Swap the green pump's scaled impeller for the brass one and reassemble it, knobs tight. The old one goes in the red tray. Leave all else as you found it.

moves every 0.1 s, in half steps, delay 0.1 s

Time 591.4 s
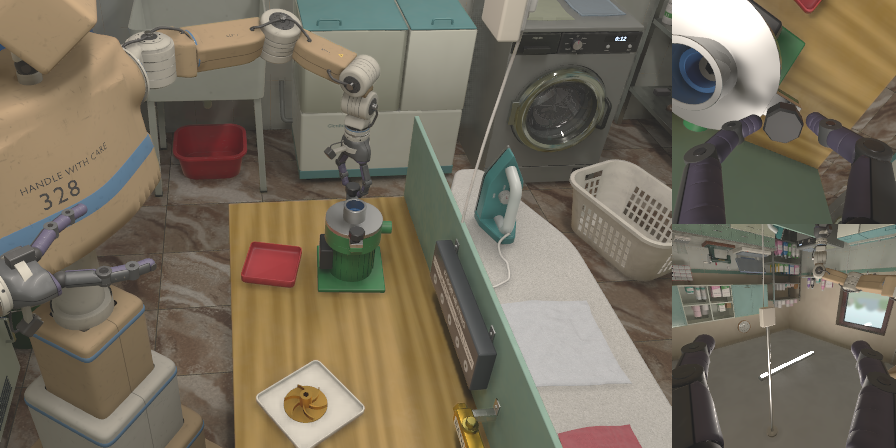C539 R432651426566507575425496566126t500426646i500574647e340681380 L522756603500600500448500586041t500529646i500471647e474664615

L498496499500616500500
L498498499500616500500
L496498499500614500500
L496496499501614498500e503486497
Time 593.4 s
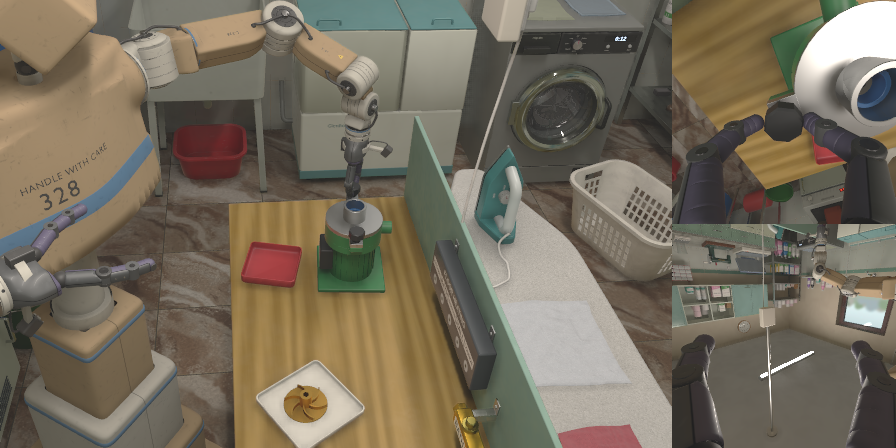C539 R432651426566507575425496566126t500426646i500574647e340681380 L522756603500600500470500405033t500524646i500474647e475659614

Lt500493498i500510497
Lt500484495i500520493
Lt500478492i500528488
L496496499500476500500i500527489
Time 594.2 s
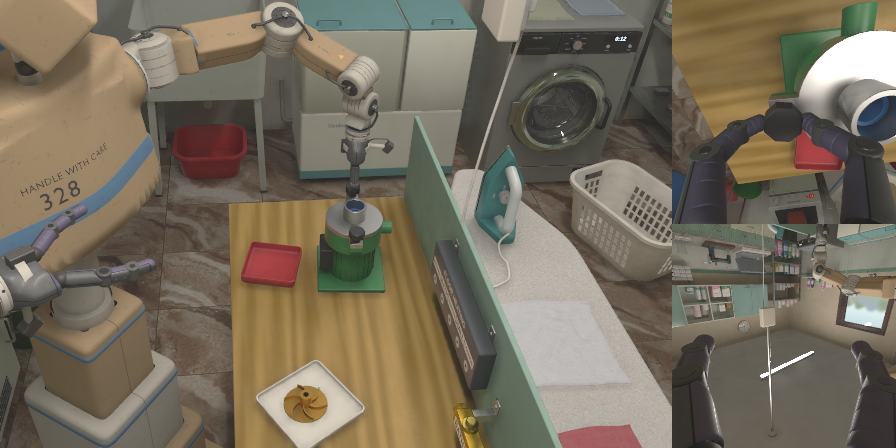C539 R432651426566507575425496566126t500426646i500574647e340681380 L522756603499600500508500400029t500522646i500477646e475661614

L496496501500386500500
L496496501500386500500
L496496501500386500500
L496496501500388500500e505502495
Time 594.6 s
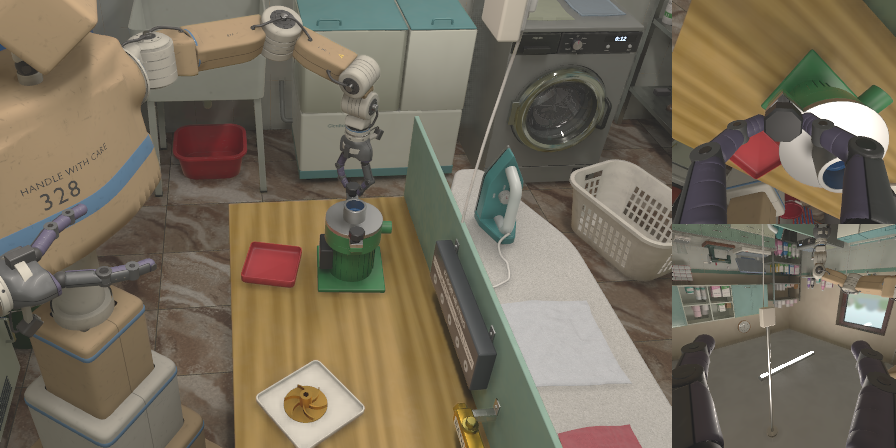C539 R432651426566507575425496566126t500426646i500574647e340681380 L522756603500600500579500439029t500522646i500477646e474663615

L496496501500384500500
L496496501500384500500
L496496501500386500500
L496496499500386500500
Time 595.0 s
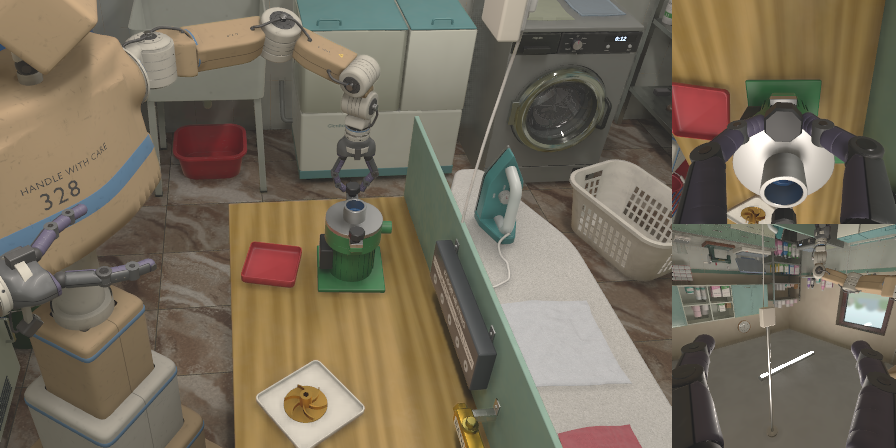C539 R432651426566507575425496566126t500426646i500574647e340681380 L522756603500600500598500518029t500522646i500477646e474664615

L496496499500384500500
L496496499500386500500
L496496499500386500500
L496496499500384500500
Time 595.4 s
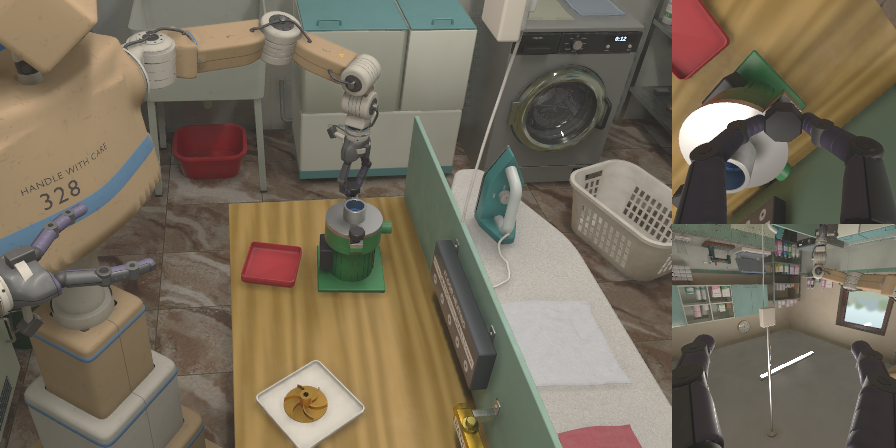C539 R432651426566507575425496566126t500426646i500574647e340681380 L522756603500600500554500584029t500522646i500477646e474666616

L496496499498386499500
L496496499498384499500e505496497
L496496499500384500500
L496494499500384500500
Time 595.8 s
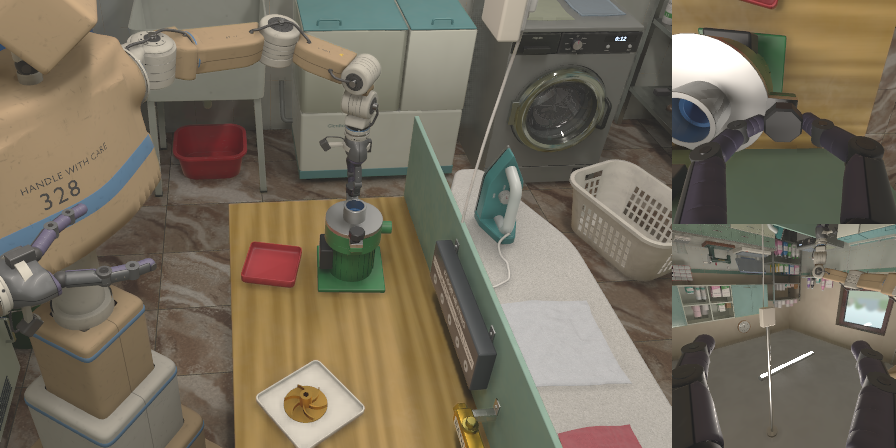C539 R432651426566507575425496566126t500426646i500574647e340681380 L522756603500600500474500597029t500522646i500477646e474667616

L496494499500384500500e505498495
L498494499500386500500
L498492499500384500500e504492493
L498492499500386500500
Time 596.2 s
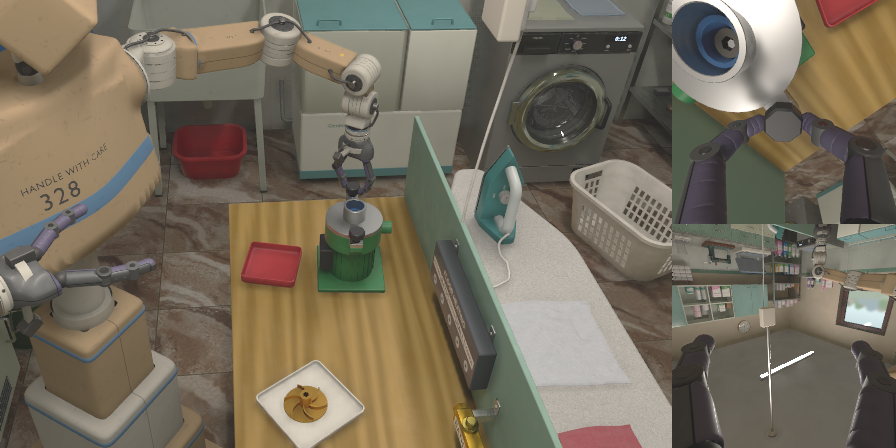C539 R432651426566507575425496566126t500426646i500574647e340681380 L522756603500600500411500545029t500522646i500477646e474667615

L498492499500386500500
L498490499501406498500e498498499
L498490499501442498500e502494499
L498492499500470500500
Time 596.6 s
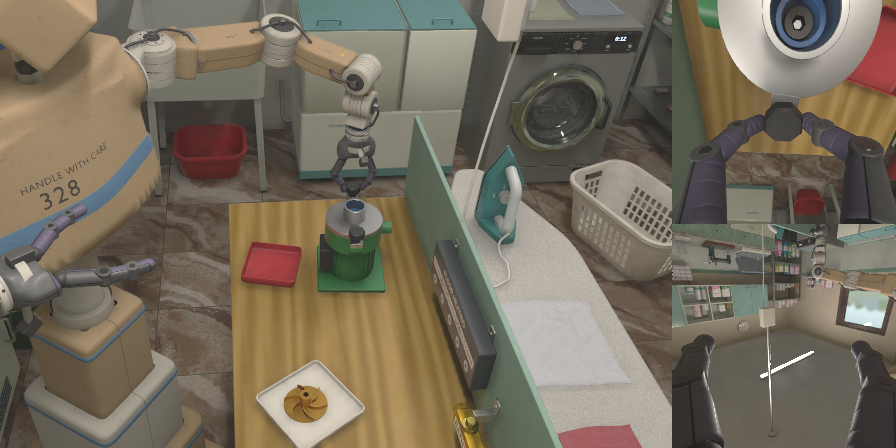C539 R432651426566507575425496566126t500426646i500574647e340681380 L522755603500600500405500470029t500522646i500477646e474667615

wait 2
L498494499t500484494i500521492
L498496499t500495498i500507498
Lt500501500i500499500
Lt500503500i500497500
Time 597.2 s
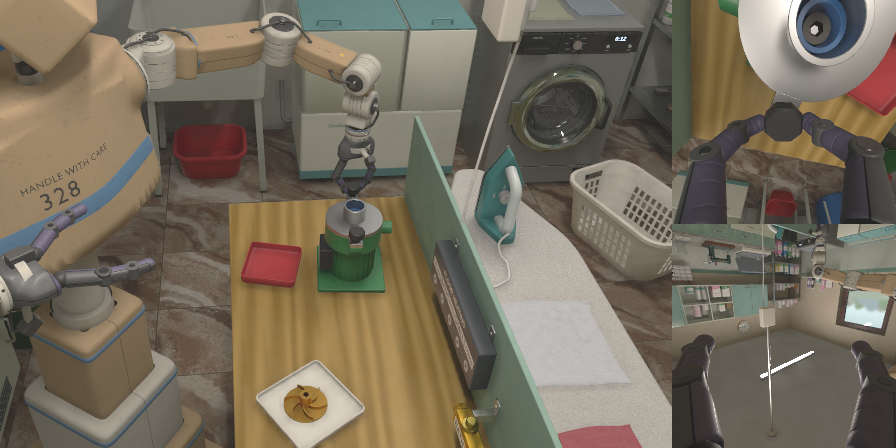C539 R432651426566507575425496566126t500426646i500574647e340681380 L522755603499600500410500457030t500524646i500477646e474667615

Lt500504500i500495500
L496498501t500505500i500495500
L496498501i500497500
hold
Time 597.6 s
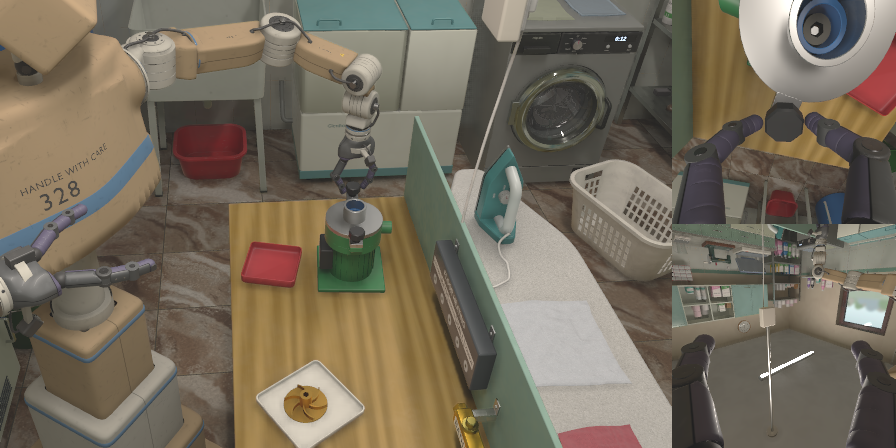C539 R432652426566507575425496566126t500426646i500574647e340681380 L522755603499600500409500458040t500529646i500472646e474667615

hold
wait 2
L496498499501546498500
L496498499501592498500
L498496501500612500500
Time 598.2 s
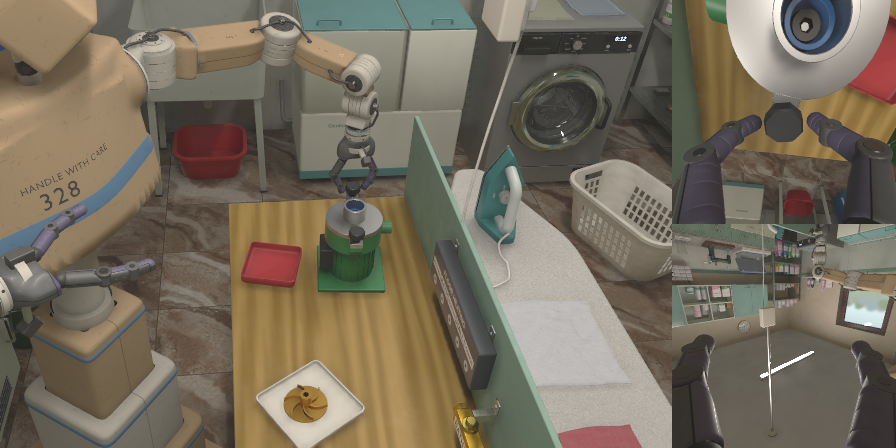C539 R432651426566507575425496566126t500426646i500574647e340681380 L522756603500600500402500478042t500530646i500471646e474666615

L496496501499614502500
L496496499500616500500
L496496499500616500500e504490495
L498498501500614500500
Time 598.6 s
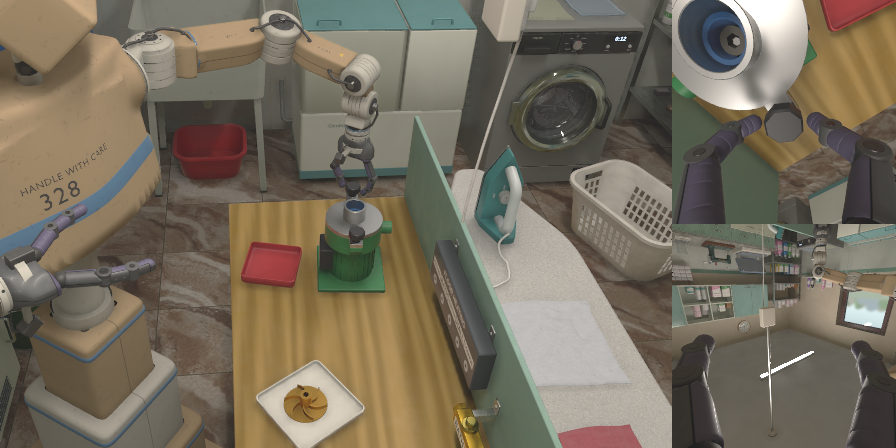C539 R432652426566507575425496566126t500426646i500574647e340681380 L522755603500600500418500557042t500530646i500471646e474665615

L498496499500616500500
L498496499500616500500
L496498501500614500500e504484493
L496498501500614500500
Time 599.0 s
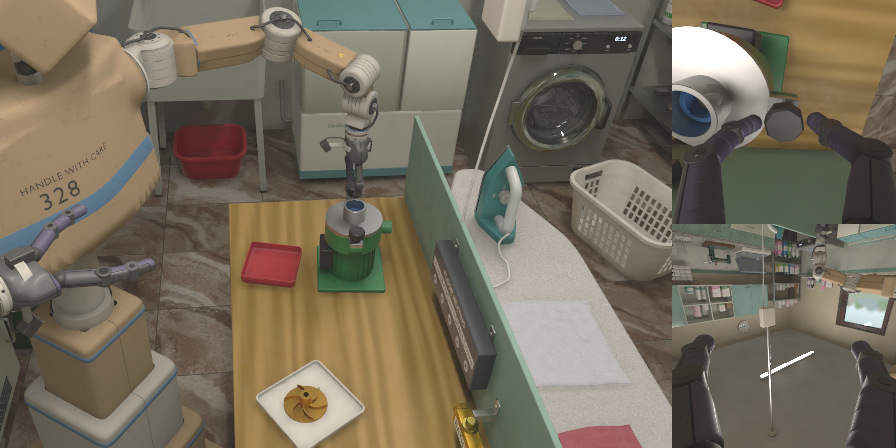C539 R432651426566507575425496566126t500426646i500574647e340681380 L522755603500600500488500599042t500530646i500471646e474664615

L498496499500614500500
L498496499500612500500
L498496499500614500500
L496496501500616500500
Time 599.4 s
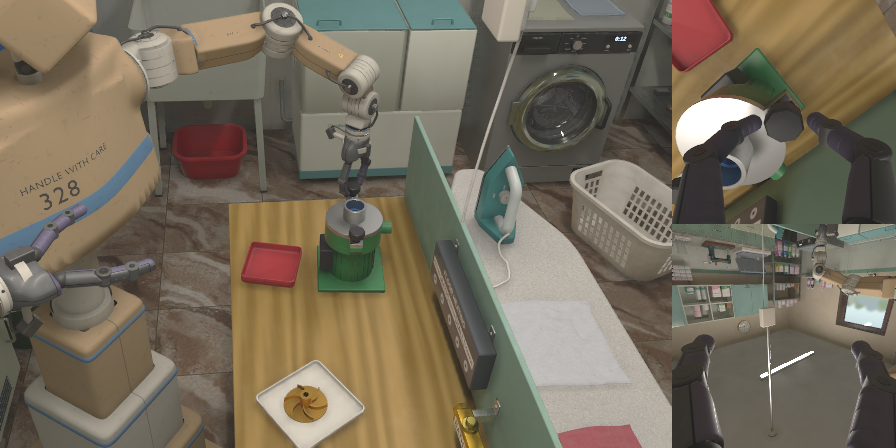C539 R432652426566507575425496566126t500426646i500574647e340681380 L522755603500600500564500577042t500530646i500471646e475661614

L496496501500616500500e503502497
L498498501500616500500
L496498501500616500500
L498496499499614498500e500500500
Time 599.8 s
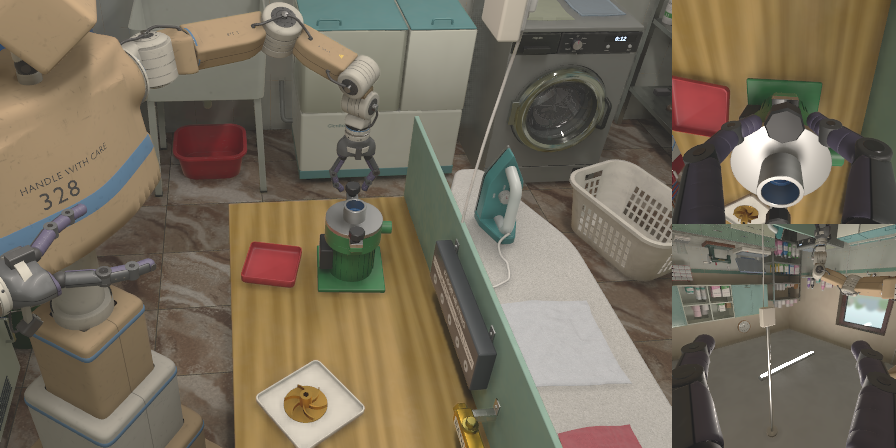C539 R432651426566507575425496566126t500426646i500574647e340681380 L522756603499600500600501503042t500530646i500471646e475661614

L498496499499616498500
L496498501500614500500e503506497
L496496499500614500500
L498496499500612500500
